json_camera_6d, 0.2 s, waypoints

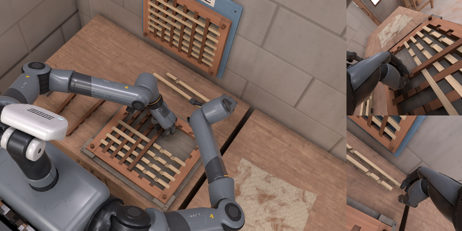R 172 -6 1513, -7 48 87, 57 -70 43, 17, tips 17 30 123, 25 64 124, 6 63 124, -13 41 67. L -47 56 1514, -15 44 88, -82 -56 14, 7, tips 16 -35 123, 25 -59 125, 6 -60 124, -14 -43 56. Base. Camera 2264, 7 -48 -87
{"right": {"position": [0.172, -0.006, 1.513], "rotation": [-0.815, -0.532, 0.229, 0.575, -0.697, 0.428], "gripper": 0.017, "thumb": [0.017, 0.030, 0.123], "index": [0.025, 0.064, 0.124], "middle": [0.006, 0.063, 0.124], "ring": [-0.013, 0.041, 0.067]}, "left": {"position": [-0.047, 0.056, 1.514], "rotation": [-0.554, 0.701, -0.449, -0.819, -0.558, 0.138], "gripper": 0.007, "thumb": [0.016, -0.035, 0.123], "index": [0.025, -0.059, 0.125], "middle": [0.006, -0.060, 0.124], "ring": [-0.014, -0.043, 0.056]}, "base": [0.000, 0.000, 0.000]}

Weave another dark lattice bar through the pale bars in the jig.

{"right": {"position": [0.172, -0.006, 1.513], "rotation": [-0.815, -0.532, 0.229, 0.575, -0.697, 0.428], "gripper": 0.017, "thumb": [0.016, 0.030, 0.123], "index": [0.025, 0.063, 0.124], "middle": [0.006, 0.063, 0.124], "ring": [-0.013, 0.041, 0.067]}, "left": {"position": [-0.043, 0.058, 1.514], "rotation": [-0.546, 0.706, -0.451, -0.823, -0.551, 0.135], "gripper": 0.000, "thumb": [0.024, -0.070, 0.105], "index": [0.023, -0.038, 0.116], "middle": [0.006, -0.043, 0.115], "ring": [-0.013, -0.042, 0.057]}, "base": [0.000, 0.000, -0.001]}
